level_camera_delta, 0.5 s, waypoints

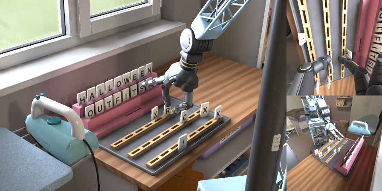R 119 697 1345, -22 95 21, -67 -30 68, 18, tips 0 -21 176, 30 127 155, 0 20 178, -30 127 155. Camera 823, 1 44 90, 100 -2 0

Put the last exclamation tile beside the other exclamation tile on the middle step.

R532528390498503498501t500500500i500501499m500500500r500501499
